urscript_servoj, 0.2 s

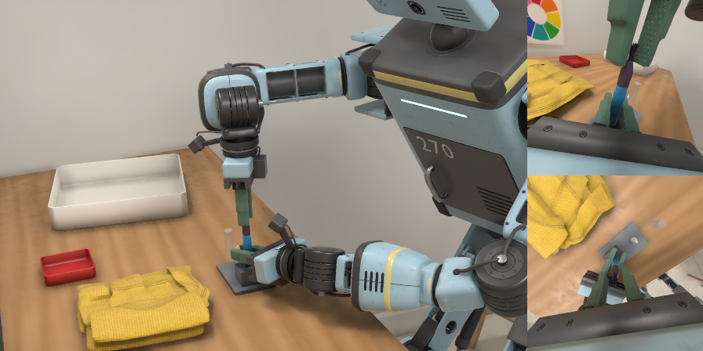R joints 119 29 -81 95 -91 99 108, 529 -121 141, 0 0 -100, -67 -74 0, 26. L joints 84 18 -78 86 128 -15 107, 532 -139 61, 19 -97 -13, -98 -20 0, 14. Torso joints 357. Base. Camera 1291 1120 739, -51 -79 -34, -82 56 -6
servoj([2.0739, 0.5026, -1.4070, 1.6581, -1.5841, 1.7229, 1.8856]) # right
rq_move(194) # right
servoj([1.4702, 0.3207, -1.3556, 1.4987, 2.2255, -0.2584, 1.8701]) # left
rq_move(222) # left
set_torso([0.357])
set_base([0.000, 0.000, 0.0000])

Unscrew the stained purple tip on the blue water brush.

servoj([2.0452, 0.5062, -1.4205, 1.6688, -1.6108, 1.6973, 1.8890]) # right
rq_move(254) # left
